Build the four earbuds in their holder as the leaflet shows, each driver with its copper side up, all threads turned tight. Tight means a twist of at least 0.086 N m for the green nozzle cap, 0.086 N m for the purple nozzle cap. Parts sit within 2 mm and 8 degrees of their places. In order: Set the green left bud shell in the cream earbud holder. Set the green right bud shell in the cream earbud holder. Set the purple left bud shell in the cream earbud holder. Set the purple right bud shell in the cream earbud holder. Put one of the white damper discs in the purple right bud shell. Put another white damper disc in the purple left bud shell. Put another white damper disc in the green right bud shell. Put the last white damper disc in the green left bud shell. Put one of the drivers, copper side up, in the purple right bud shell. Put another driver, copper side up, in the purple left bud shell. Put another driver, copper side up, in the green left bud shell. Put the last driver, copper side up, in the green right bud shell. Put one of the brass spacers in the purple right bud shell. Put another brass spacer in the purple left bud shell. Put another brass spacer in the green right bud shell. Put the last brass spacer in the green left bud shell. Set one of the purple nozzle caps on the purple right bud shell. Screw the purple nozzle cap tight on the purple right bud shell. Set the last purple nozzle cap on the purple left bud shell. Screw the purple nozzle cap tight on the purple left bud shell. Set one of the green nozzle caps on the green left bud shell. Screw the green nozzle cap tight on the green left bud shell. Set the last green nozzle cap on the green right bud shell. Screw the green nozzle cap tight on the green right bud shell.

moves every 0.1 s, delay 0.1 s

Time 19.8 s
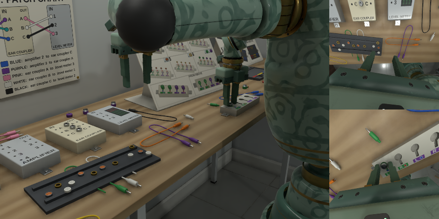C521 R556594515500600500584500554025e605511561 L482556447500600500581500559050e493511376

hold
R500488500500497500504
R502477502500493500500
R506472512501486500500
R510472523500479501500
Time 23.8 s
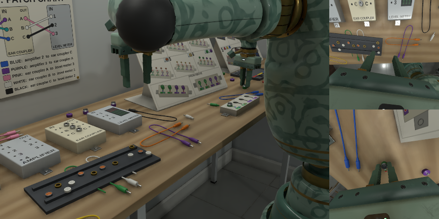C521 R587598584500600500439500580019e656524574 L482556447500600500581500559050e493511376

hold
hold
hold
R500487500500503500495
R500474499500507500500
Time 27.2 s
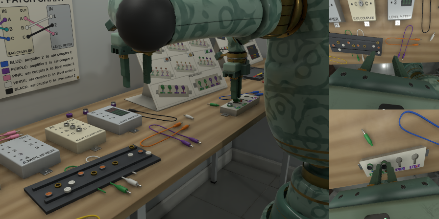C521 R563592523506600495563501578016e615512567 L482556447500600500581500559050e493511376

R500502500502500501500
R500501500503500503500
R501501500504500505500
R502501500505500506500
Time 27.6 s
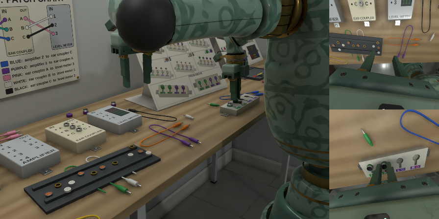C521 R563593523505600496562500578016e614513567 L482556447500600500581500559050e493511376

R501502500503500504500
R500503500
R500503500
hold
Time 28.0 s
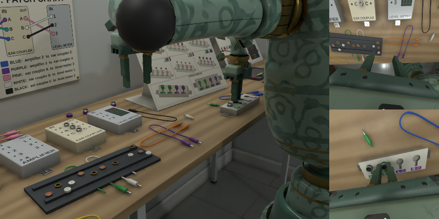C521 R563594523500600500562500578016e615513567 L482556447500600500581500559050e493511376

hold
hold
R500499500500500500510
R500499500500500500509
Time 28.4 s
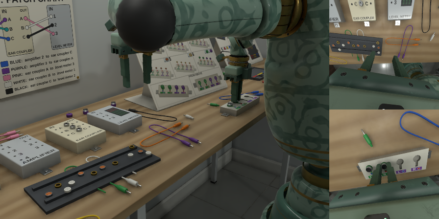C521 R563594523500600500562500578019e615513567 L482556447500600500581500559050e493511376

hold
hold
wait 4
R501488499 L493503508500499500479
R501474500 L485507518501499501500
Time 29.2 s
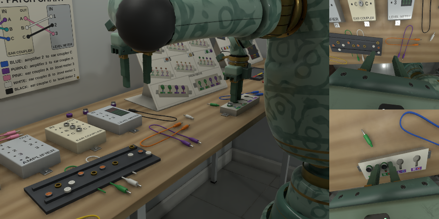C521 R563594523500600500562500578025e615513567 L482556447500600500581500559050e493511376

R503463502 L479509525501498501500
R508458504500500500500 L476511529501497501500
R520462510 L473513533501498501500
R533470517e539481512 L470513536502498502500
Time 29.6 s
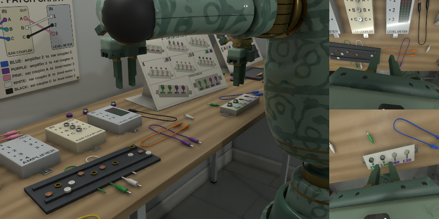C521 R566577524499600500562500578025e618502568 L472560459500600501579500561029e486509385

R542479523 L469513538502497502500
R546487525 L469513538502497502500
R548491525 L469514538502497502500
R548491525 L468514538502497503500e489500541
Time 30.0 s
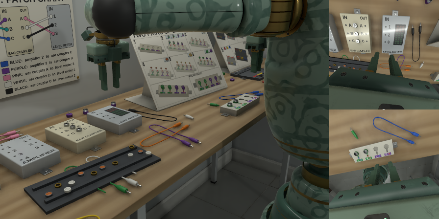C521 R584569534499600500562501578025e639496574 L459566476499600503576499564029e478509401

R548491525501500499500 L468514537502497503500
R548491526 L469513537502497503500
R547491525 L469513537502497502500
R547492525 L469513537502497502500
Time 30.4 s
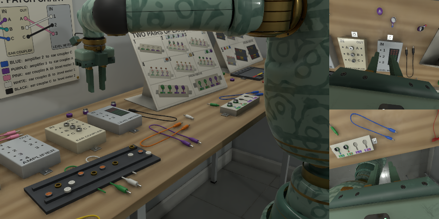C521 R604565545499600500562500578025e668496572 L446573492496600504573500568029e475510420

R548492526 L469517536502497503500
R548491526 L472520534502497503500
R547491525 L479524525
R547491525501500500500 L487528515501498503500
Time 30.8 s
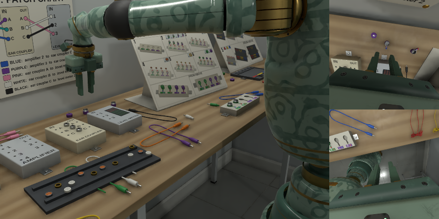C521 R625561556499600500563501578025e695502561 L433581508495600506570499571029e476516442

R547491525 L493526506
R545492524 L498521502
R539493522 L499512500
R532494518
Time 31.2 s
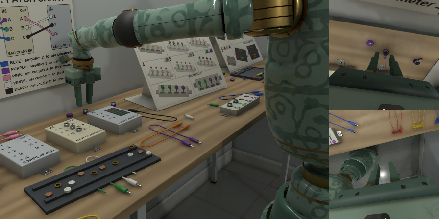C521 R645557566498600500562501578025e713511544 L431591510493600506569500572029e480522451

R520496510
hold
L500500500
hold
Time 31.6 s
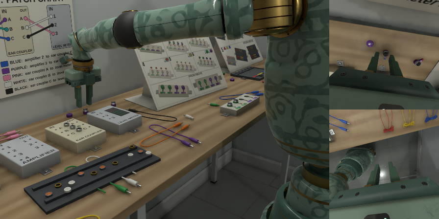C521 R652556570499600500563501578025e716514539 L431592510492599507569501572029e480523451

hold
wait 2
L501504502
L502508504501499500496
L502506503
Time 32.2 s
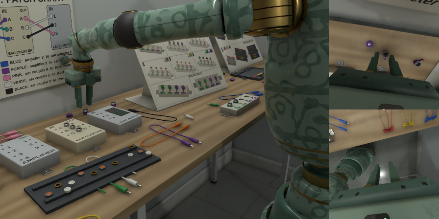C521 R652556570500600500563500578025e716514539 L431593511492599507569501572029e480523452

L501503501500500500500
L500504500
L500507499
L500505499
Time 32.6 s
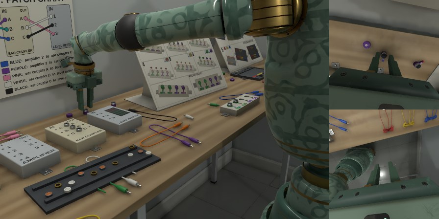C521 R652556570500600500563500578025e716514539 L431595512492599507569500572025e481524453

hold
hold
L500499500500500500494
hold
